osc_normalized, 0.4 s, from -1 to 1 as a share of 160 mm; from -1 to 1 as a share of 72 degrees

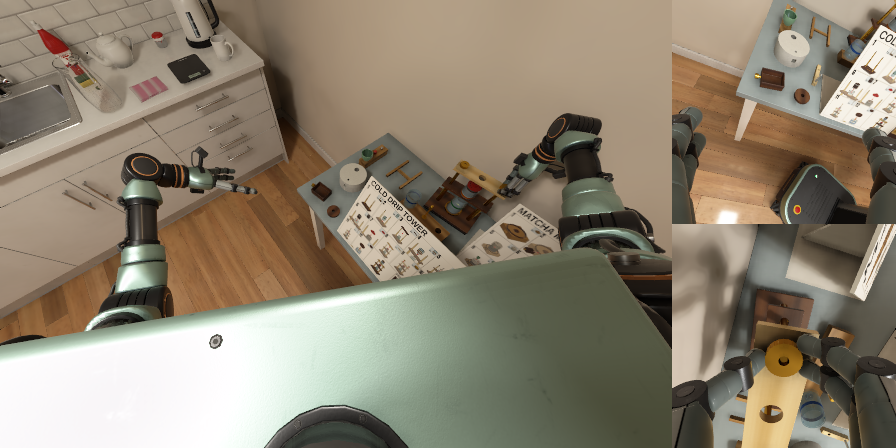R 450 -647 262, 0 0 -100, -79 62 0, 25, tips 0 -23 146, 12 19 147, -12 19 147. L 574 216 315, 26 -70 -67, -75 -58 31, 126, tips 0 75 145, 12 -74 147, -12 -74 147. Base. Camera 114 -11 890, 42 -7 -90, -16 -99 0

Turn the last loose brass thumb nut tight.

[0.004, -0.004, -0.002, 0.000, -0.003, -0.093, 0.89, 0.000, 0.058, -0.015, 0.000, -0.013, -0.008, 0.000, -0.038, -0.013, 0.000, 0.000, 0.000, 0.000, 0.000, 0.000, -1.00, 0.000, 0.000, 0.000, 0.000, 0.000, 0.000, 0.000, 0.000, 0.000, 0.000, 0.000, 0.000]
